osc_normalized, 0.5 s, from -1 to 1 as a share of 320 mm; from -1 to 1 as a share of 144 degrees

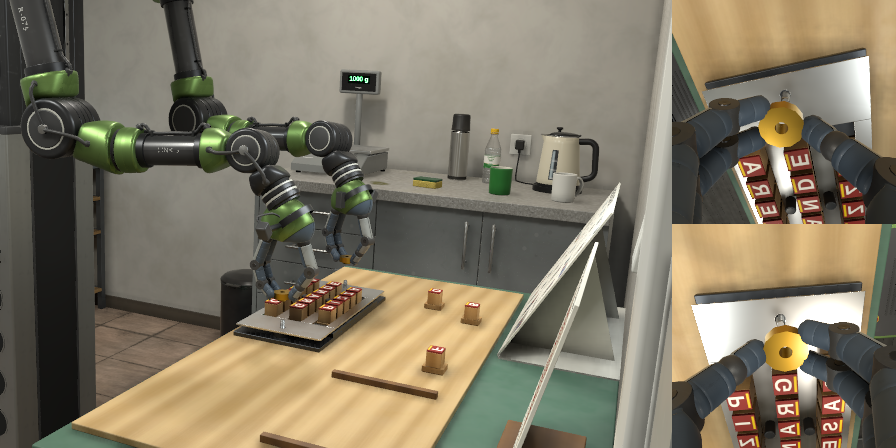R 561 -139 96, -4 0 -100, -100 -2 4, 19, tips 0 -19 145, 12 18 146, -12 17 147. L 563 142 99, -3 2 -100, 95 -31 -4, 20, tips 0 19 145, 12 -17 146, -12 -18 146. Base. Camera 1074 -1175 442, -37 91 -19, 92 39 5

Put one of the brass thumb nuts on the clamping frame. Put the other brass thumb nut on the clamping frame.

[0.000, 0.000, 0.000, 0.000, 0.000, 0.000, 0.93, 0.000, 0.000, 0.000, 0.000, 0.000, 0.000, 0.000, 0.000, 0.000, -0.003, 0.000, -0.003, 0.000, 0.000, 0.000, 0.92, 0.000, 0.000, 0.000, 0.000, 0.000, 0.000, 0.000, 0.000, 0.000, 0.000, 0.000, 0.000]
